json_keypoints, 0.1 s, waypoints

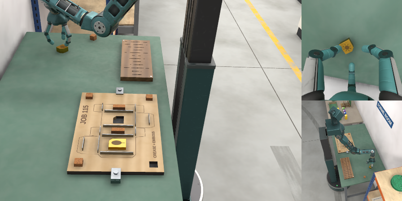R 471 -259 65, -1 1 -100, 18 98 0, 59, tips 0 -38 152, 33 19 153, -33 19 153. Base. Camera 170 1274 853, -7 -80 -59, -100 5 6
{"arm": {"points": [472.4, -260.3, 185.1, 464.1, -298.5, 64.9, 478.4, -220.5, 65.3], "thumb": [0.0, -38.0, 152.2], "index": [33.1, 19.1, 152.7], "middle": [-32.6, 18.8, 152.6]}, "base": [0.0, 0.0, 0.000]}

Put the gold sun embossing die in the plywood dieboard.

{"arm": {"points": [474.6, -277.2, 179.1, 466.2, -316.3, 59.2, 482.7, -239.0, 58.9], "thumb": [0.0, -37.2, 152.6], "index": [32.7, 18.5, 152.6], "middle": [-31.8, 18.5, 152.5]}, "base": [-0.1, 0.0, 0.000]}
